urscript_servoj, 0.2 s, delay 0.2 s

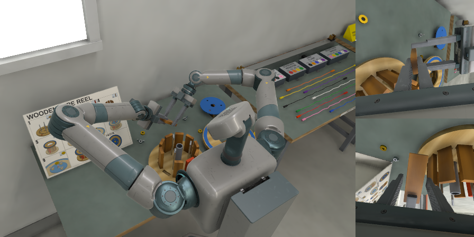R joints 93 46 -99 102 -50 57 -63, 566 -91 1003, -18 68 -71, -97 -25 0, 58. L joints 113 30 -120 119 86 -20 108, 557 -53 1031, 18 -69 -70, 18 -67 72, 14. Torso joints 699. Base. Camera -363 559 2115, 57 -43 -69, -54 -84 8
servoj([1.6259, 0.7990, -1.7218, 1.7745, -0.8698, 0.9966, -1.1005]) # right
rq_move(139) # right
servoj([1.9709, 0.5189, -2.0926, 2.0802, 1.5011, -0.3508, 1.8801]) # left
rq_move(228) # left
set_torso([0.699])
set_base([0.000, 0.000, 0.0000])

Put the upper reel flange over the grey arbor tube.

servoj([1.6336, 0.8097, -1.7145, 1.7691, -0.8595, 1.0158, -1.1072]) # right
servoj([1.9834, 0.5400, -2.0912, 2.0936, 1.5300, -0.3553, 1.8524]) # left
rq_move(255) # left
set_base([0.000, 0.000, 0.0003])
